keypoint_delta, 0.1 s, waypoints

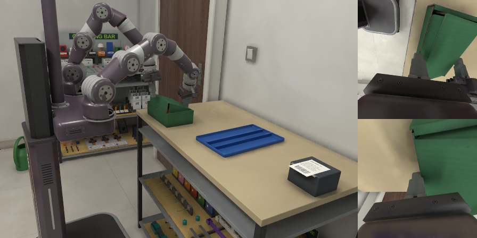R 58 470 1534, -8 93 37, -86 12 -49, 0. L -117 403 1475, 13 99 -5, 85 -9 52, 0. Base. Camera 544, 1 34 94, 100 -4 0

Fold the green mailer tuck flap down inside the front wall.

R500500499504500502504500502 L567490536498500508498500508 B500500500
